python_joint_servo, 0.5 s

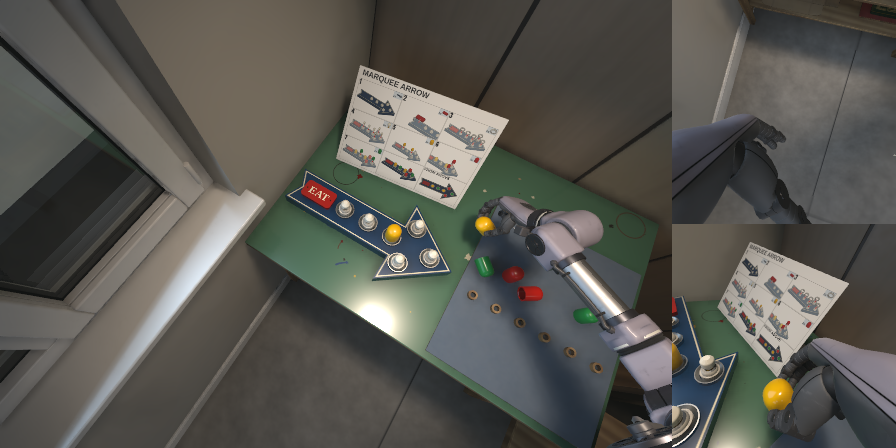R joints -18 46 97 50 -41 24, 402 -478 947, 0 32 -95, 96 -25 -8, 33, tips 15 22 124, 23 71 125, 5 70 125, -12 42 56, -28 39 51. L joints -34 0 51 6 -32 0, -168 256 660, -79 -9 -61, -61 -3 79, 96, tips 15 12 123, 26 -105 124, 5 -106 125, -16 -106 122, -40 -102 103. Torso joints 646. Base. Camera 214 -15 1733, 35 -10 -93, -27 -96 0
right.servo_j([-0.311, 0.803, 1.689, 0.865, -0.711, 0.412])
right.gripper.move(0.033)
right.move_thumb(0.015, 0.022, 0.124)
right.move_index(0.023, 0.071, 0.125)
right.move_middle(0.005, 0.070, 0.125)
right.move_ring(-0.012, 0.042, 0.056)
right.move_little(-0.028, 0.039, 0.051)
left.servo_j([-0.602, 0.001, 0.885, 0.104, -0.553, -0.005])
left.gripper.move(0.096)
left.move_thumb(0.015, 0.012, 0.123)
left.move_index(0.026, -0.105, 0.124)
left.move_middle(0.005, -0.106, 0.125)
left.move_ring(-0.016, -0.106, 0.122)
left.move_little(-0.040, -0.102, 0.103)
torso.move(0.646)
base.move(0.000, 0.000, 0.000)

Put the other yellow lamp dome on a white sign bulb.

right.servo_j([-0.090, 0.560, 1.649, 0.915, -0.846, 0.279])
right.gripper.move(0.019)
right.move_thumb(0.019, 0.055, 0.113)
right.move_index(0.022, 0.054, 0.121)
right.move_middle(0.005, 0.055, 0.120)
right.move_ring(-0.011, 0.041, 0.057)
right.move_little(-0.027, 0.039, 0.051)
left.servo_j([-0.601, 0.001, 0.884, 0.106, -0.554, -0.006])
